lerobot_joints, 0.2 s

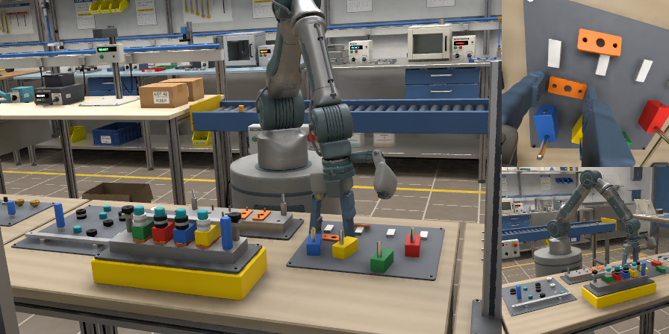R joints -21 34 107 8 36 30, 531 210 14, 2 10 -99, 27 96 10, 63. Torso joints 115. Base. Camera 1765 273 496, -95 -20 -25, -19 98 -6
{"j1.pos": -20.5, "j2.pos": 34.3, "j3.pos": 106.9, "j4.pos": 8.3, "j5.pos": 35.8, "j6.pos": 29.7, "grip.pos": 70, "t1.pos": 114.8, "forward.pos": 0.0, "left.pos": 0.0, "turn_left.pos": 0.0}

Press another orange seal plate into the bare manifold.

{"j1.pos": -18.5, "j2.pos": 33.0, "j3.pos": 109.5, "j4.pos": 8.5, "j5.pos": 34.8, "j6.pos": 27.4, "grip.pos": 70, "t1.pos": 114.8, "forward.pos": -0.1, "left.pos": 0.0, "turn_left.pos": 0.0}
